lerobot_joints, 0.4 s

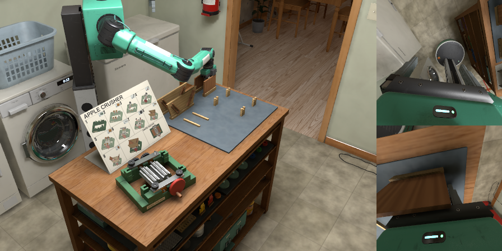R joints 62 22 -82 79 -122 84 -71, 638 -97 36, 8 -9 -99, 77 64 1, 44. L joints 108 68 -77 137 -63 105 -107, 352 281 429, -1 0 -100, 0 -100 0, 110. Torso joints 790. Base. Camera 69 -2018 1138, 18 80 -58, 98 -22 0
{"right_j1.pos": 61.8, "right_j2.pos": 21.6, "right_j3.pos": -82.3, "right_j4.pos": 79.1, "right_j5.pos": -122.0, "right_j6.pos": 83.9, "right_j7.pos": -71.3, "right_grip.pos": 40, "left_j1.pos": 108.1, "left_j2.pos": 68.2, "left_j3.pos": -77.1, "left_j4.pos": 136.9, "left_j5.pos": -62.9, "left_j6.pos": 104.7, "left_j7.pos": -107.0, "left_grip.pos": 100, "t1.pos": 790.3, "forward.pos": 0.0, "left.pos": 0.0, "turn_left.pos": 0.0}

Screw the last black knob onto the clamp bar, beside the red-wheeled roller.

{"right_j1.pos": 61.8, "right_j2.pos": 21.5, "right_j3.pos": -82.3, "right_j4.pos": 79.1, "right_j5.pos": -122.0, "right_j6.pos": 83.9, "right_j7.pos": -71.3, "right_grip.pos": 16, "left_j1.pos": 108.1, "left_j2.pos": 68.2, "left_j3.pos": -77.1, "left_j4.pos": 136.9, "left_j5.pos": -62.9, "left_j6.pos": 104.7, "left_j7.pos": -107.0, "left_grip.pos": 100, "t1.pos": 790.3, "forward.pos": 0.0, "left.pos": 0.0, "turn_left.pos": 0.0}
